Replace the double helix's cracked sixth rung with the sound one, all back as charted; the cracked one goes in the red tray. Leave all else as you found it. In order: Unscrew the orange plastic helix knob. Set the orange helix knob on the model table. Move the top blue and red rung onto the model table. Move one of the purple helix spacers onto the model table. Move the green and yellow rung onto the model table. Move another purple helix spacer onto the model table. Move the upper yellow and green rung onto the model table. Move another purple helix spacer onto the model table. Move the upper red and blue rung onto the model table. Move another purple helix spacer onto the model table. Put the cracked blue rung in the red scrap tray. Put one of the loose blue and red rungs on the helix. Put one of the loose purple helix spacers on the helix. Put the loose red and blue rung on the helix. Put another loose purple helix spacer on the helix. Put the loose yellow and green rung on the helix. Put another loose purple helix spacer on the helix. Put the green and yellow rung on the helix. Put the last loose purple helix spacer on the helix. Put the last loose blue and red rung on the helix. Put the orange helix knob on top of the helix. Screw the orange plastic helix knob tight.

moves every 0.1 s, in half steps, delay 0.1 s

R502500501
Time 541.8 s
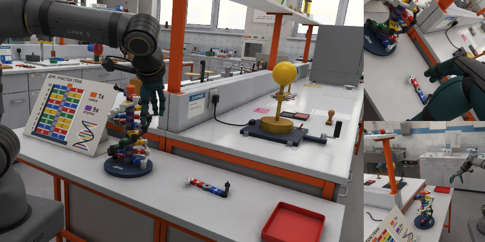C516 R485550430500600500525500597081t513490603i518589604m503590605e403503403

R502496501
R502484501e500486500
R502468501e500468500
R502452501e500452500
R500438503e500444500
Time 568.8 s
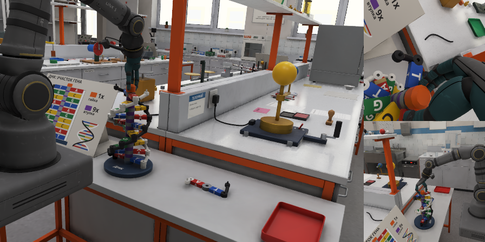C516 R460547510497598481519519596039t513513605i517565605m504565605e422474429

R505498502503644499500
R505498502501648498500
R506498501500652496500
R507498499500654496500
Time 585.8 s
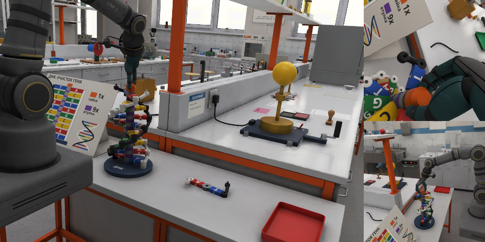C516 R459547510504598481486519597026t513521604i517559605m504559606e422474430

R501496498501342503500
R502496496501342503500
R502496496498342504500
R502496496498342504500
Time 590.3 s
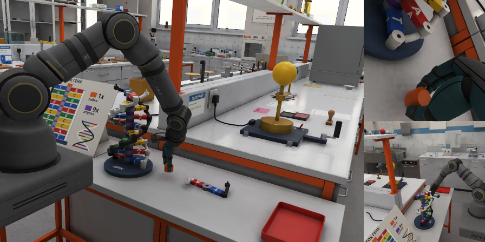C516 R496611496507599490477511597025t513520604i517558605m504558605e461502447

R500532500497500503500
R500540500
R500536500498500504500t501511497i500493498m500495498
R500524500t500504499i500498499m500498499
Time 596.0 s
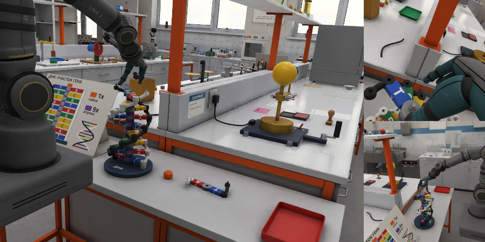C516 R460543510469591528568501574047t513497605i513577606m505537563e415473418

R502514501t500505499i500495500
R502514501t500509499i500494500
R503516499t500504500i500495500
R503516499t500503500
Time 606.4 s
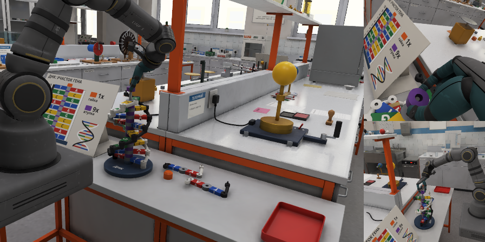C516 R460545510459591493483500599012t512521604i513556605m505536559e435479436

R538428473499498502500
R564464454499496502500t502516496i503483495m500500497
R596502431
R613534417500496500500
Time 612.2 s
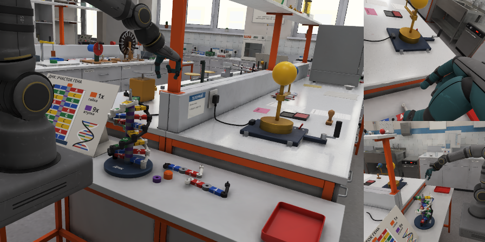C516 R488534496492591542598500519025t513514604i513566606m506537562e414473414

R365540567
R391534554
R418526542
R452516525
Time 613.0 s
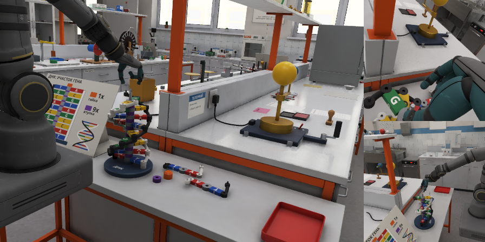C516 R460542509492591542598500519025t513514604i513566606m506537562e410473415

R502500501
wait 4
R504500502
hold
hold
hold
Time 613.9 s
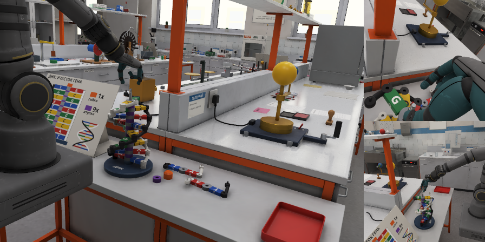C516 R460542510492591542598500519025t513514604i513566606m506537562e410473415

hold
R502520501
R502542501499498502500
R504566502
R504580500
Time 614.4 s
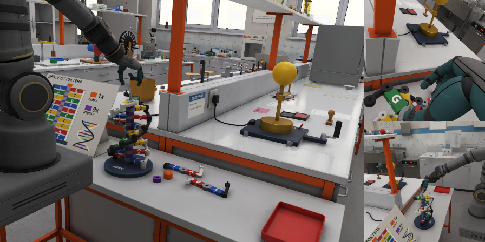C516 R460545510492591542598500520025t513514604i513566606m506537562e411473416

R503576499
R501560498t500503500i500496500
R500538500t500505500i500494500
R500520500
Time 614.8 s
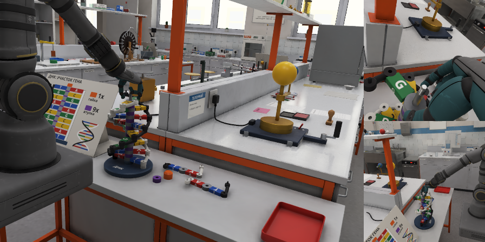C516 R460556510491591541598501520025t513514604i513565606m506537562e414473421

Rt500504500i500494500
Rt500504500i500494500
Ri500494500
Rt500502500i500496499
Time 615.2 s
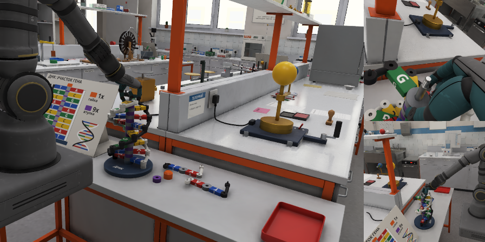C516 R460559510491591541598501520016t513519605i513558606m506537562e415473423

R502486501t500506499i501492498m500500499
R502468501t500511497i501488496m500500497
R502440501t501512497i502488496
R502418501t501514497i502487497m500500497
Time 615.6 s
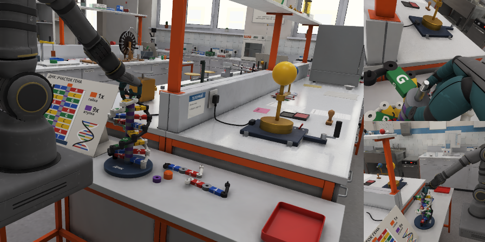C516 R460556510491591541598501520015t513519604i512556605m506537560e414473422

R501398498m500500497
R503390497
R513402486496496505500t501513497m500500497
R529424469488492512500
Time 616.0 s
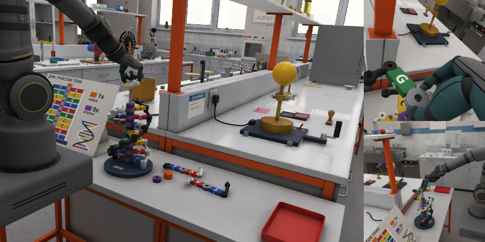C516 R460541509491591541598500520015t513520604i513557606m506537557e410473416

R556456444476486520500
R580482419467480529500m500500498
R599504400458474536500
R606520389454466539500
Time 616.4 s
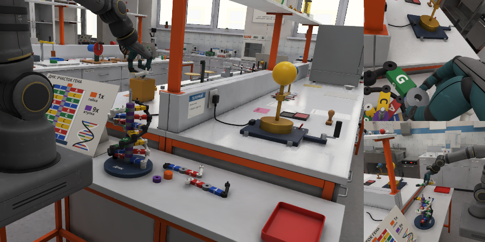C516 R469534500479593529596514525015t513520604i513557606m506537555e411473412

R603546391457452538500m500501498
R593574399462438536500
R570610422473424532500
R547638444485414528500
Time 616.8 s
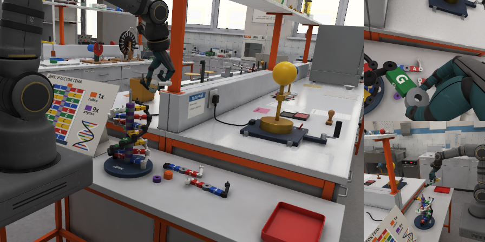C516 R483542482456590498581540542015t513520604i513557606m506538553e421473422

R524658467498410525500
R510668478508412521500
R505670483519420515500
R504670480528428510500
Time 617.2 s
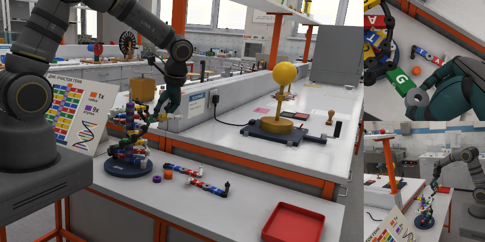C516 R487566476451583474547551572015t513520604i513557606m506538553e435479436

R511668474541442505500
R516666468552454501500
R523656464562468499500
R526642461565480496500
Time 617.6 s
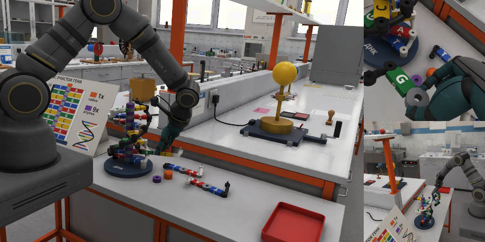C516 R489593472456587477519534592015t513520604i513557606m506538553e452489440

R524614467559488496500
R519584476548494495500
R511548485530498496500
R506524492
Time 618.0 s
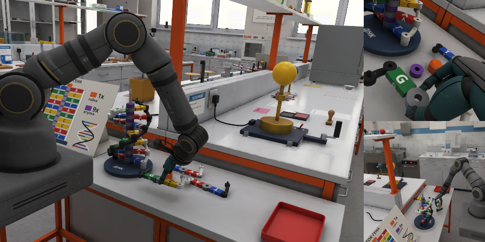C516 R493611468457590501512505599015t513520604i513557606m506538553e468503431

R503508497
hold
hold
hold
hold
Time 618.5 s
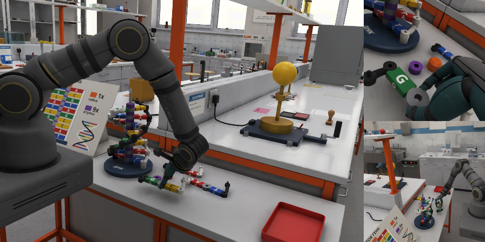C516 R494612468458591505512500599015t513520604i513557606m506538553e471506429

hold
hold
R497498501
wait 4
R500516500500502500500
R500532500499504502500
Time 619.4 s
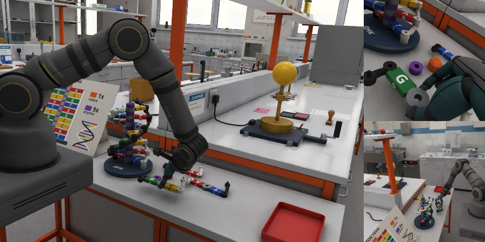C516 R493612468458591505512500599015t513520604i513557606m506538553e471506429

R500538500
R499534502t501509498i501490497
R499524502t500503499i500496499
Rt500499500i500501500
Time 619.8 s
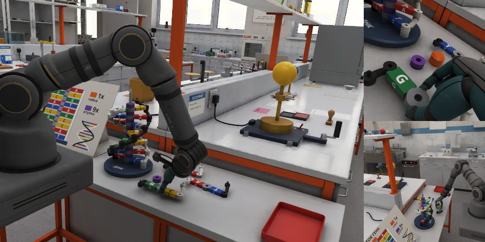C516 R493617468458590505514501599015t513520604i513557606m506538553e473509429

R500506500t500499500i500502500
R500498500t500499500i500502500
R500478500t500498500i500503500
R500448500t500495500i500507500m500500501
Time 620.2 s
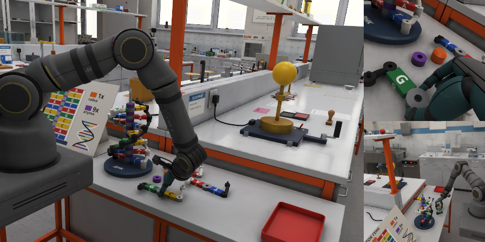C516 R493619468458590505514501599018t513518604i513558606m506538553e473511429

R499406502t500493500i500507500m500499505
R497368507500498500500t500498500i500502500
R488344521502490501500i500501500m500500505
R477332536502482501500m500500505
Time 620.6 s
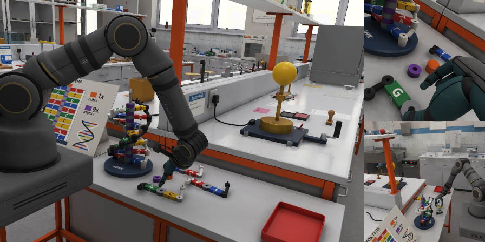C516 R493607468458591505514501599026t513512604i513565606m506537556e468502428

R467330551499474502500
R458328560499468502500m500499504
R454330565499470502500
R453330567500472500500
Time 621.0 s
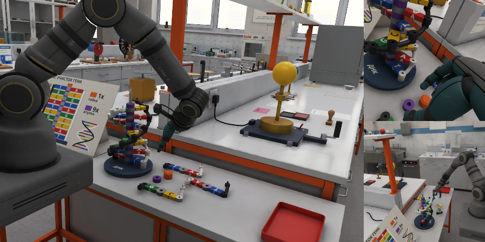C516 R489581474458591501503500600024t513514604i513565606m506537561e455488429

R451330566502478501500
R448334567501484503500
R435354576501488503500
R424384591499492502500
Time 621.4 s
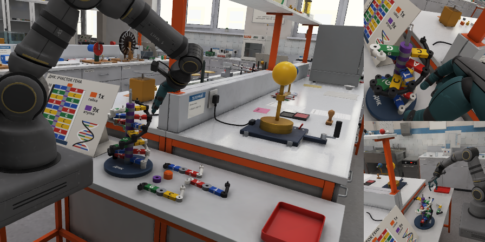C516 R481554484458591495490500599024t513514604i513565606m506536562e443480429

R412432610500492500500
R409474617502492501500
R419504604
R436514581502496501500
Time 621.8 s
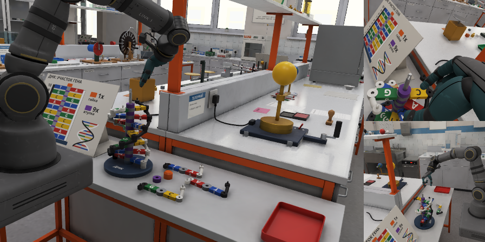C516 R469540500459591493485501599024t513514604i513565606m506536562e436478431

R460512550
hold
hold
hold
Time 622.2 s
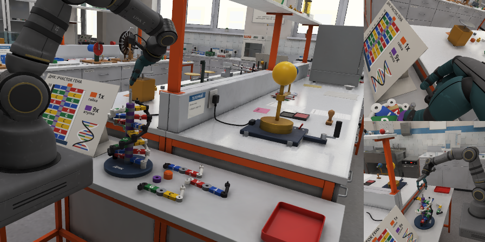C516 R460542510459591493483500599024t513514604i513565606m506536562e436478434

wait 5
R503500499
hold
hold
R503522499500498500500
R503548499
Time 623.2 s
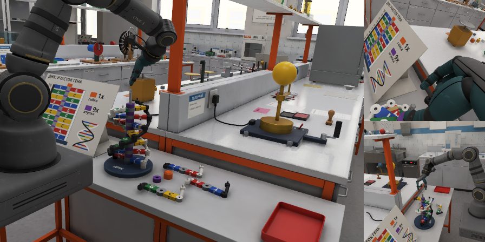C516 R460542510459591493483500599024t513514604i513565606m506536562e436478434

R502578501
R502596501
R500590500
R500572500t500503500i500495499
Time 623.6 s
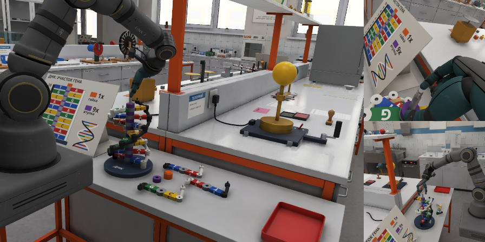C516 R460554510458591493482500598024t513514604i513565606m506536562e439480436

R500546500t500505500i500493499
R500524500i500494500
Rt500504500i500496500
Rt500504500i500496500
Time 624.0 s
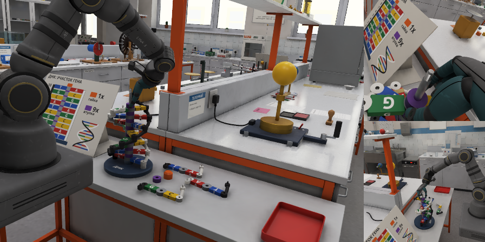C516 R460562510458591493482500598017t513518604i513559605m506536562e442482438

Rt500504500i500495500
R501498498t500501500i500499500
R501486498t500506498i501493498m500500499
R501468498t501512497i502487496m500500497
R500438500t501516496i502483495
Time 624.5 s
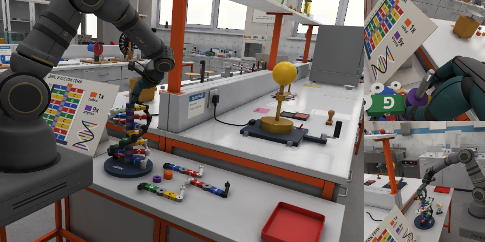C516 R460561510459591493482500598014t513520604i513557605m506536562e442482438

R502414501t501514496m500500497
R502396501t501515496i502484495m500500497
R503388499i503484495
R508394492m500500497
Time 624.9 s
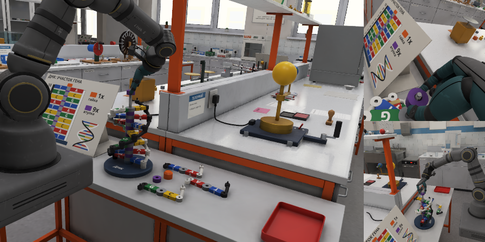C516 R460548510459591493482500598012t513521604i512556605m506537558e438480435

R518412484499502502500
R539452467499506502500
R561496451499512502500t502515496m500500497
R583544436499526502500
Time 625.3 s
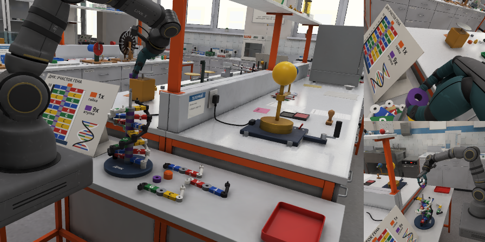C516 R464536507458591493484500599012t512521604i513556605m506537556e435478433

R595582428500540500500
R599608424500556500500
R599622424500566500500t503515496m500501499
R597628425498568499500
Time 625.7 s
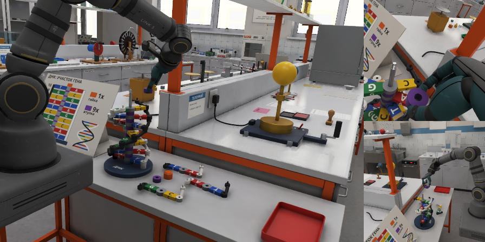C516 R478548497457590503506500600012t512521604i513556605m506537553e438478430

R595630424498564499500
R593632423498554499500
R590632422498546499500
R588634421498536499500
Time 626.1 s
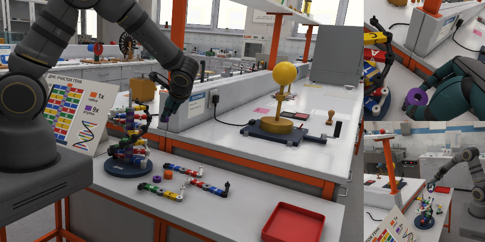C516 R493568486460590517538500592013t513521604i513556605m506538553e444481429

R583634421499526497500
R581636420
R580634419
R574630421
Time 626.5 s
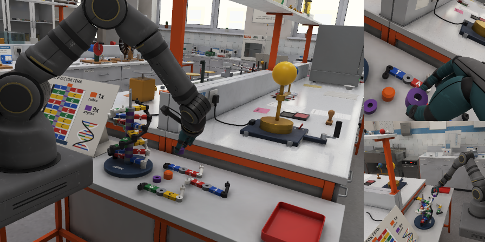C516 R507589474463590522551500586013t513521604i513556605m506538553e458490428

R570622426e578604482
R555600439
R542576455
R525546474
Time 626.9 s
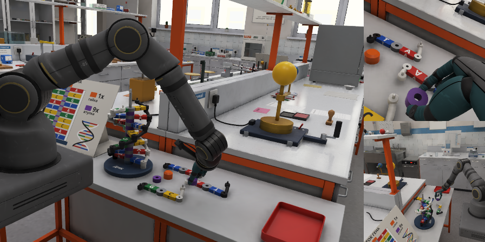C516 R517608463463590522551500586013t513521604i513556605m506538553e472506425

hold
R504508495
hold
hold
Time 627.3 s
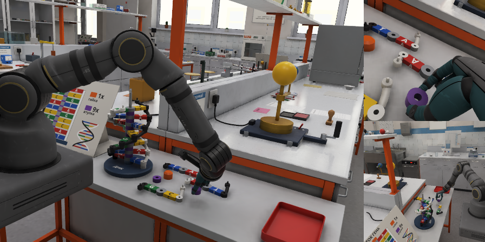C516 R520612460464591522551500586013t513521604i513556605m506538553e475512424

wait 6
R499516502
R499532502497500501500
R499540502
R499534502t501512497i501488497
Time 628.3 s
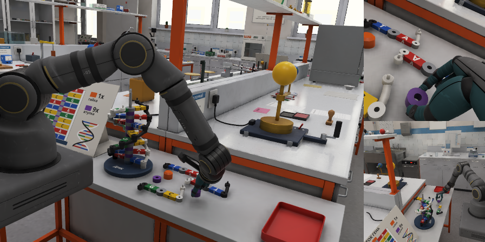C516 R520615460463591521551501586013t513521604i513556605m506538553e475513424

R499524502t500504499i500496499
Rt500499500i500501500
hold
R500498500t500498500i500502500
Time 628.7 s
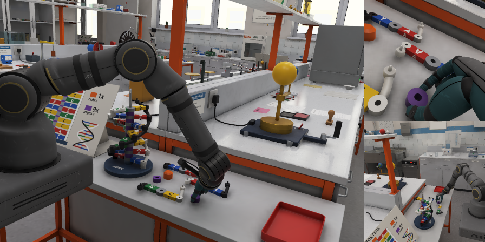C516 R519619460463591521551501586015t513520604i513558605m506538553e476516424

R500478500t500498500i500502500
R500452500t500494500i500506500m500500501
R498410504t500495500m500499505
R492376508t500498500i500502500
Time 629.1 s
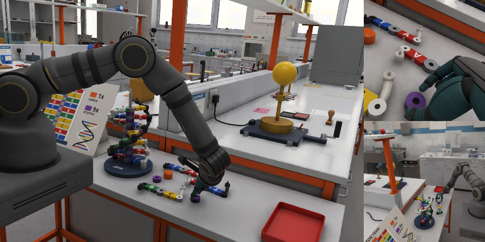C516 R519615460463591521551501586020t513516604i513561605m506537553e476514424

R475354522500496500500t500498500i500503500m500500505
R454348541500490500500m499500505
R432354560500484500500m499500505
R417362573499482502500t500499500
